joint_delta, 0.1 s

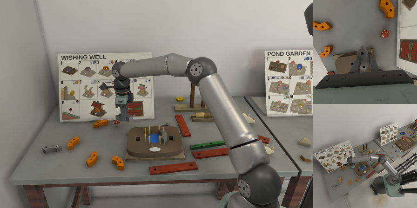R joints 40 47 39 68 -28 74 -26, 640 -206 1019, 1 0 -100, 40 -92 0, 25. Torso joints 520. Camera 71 585 1611, 40 -78 -48, -89 -45 -1

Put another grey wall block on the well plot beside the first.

R562446514587521474464488
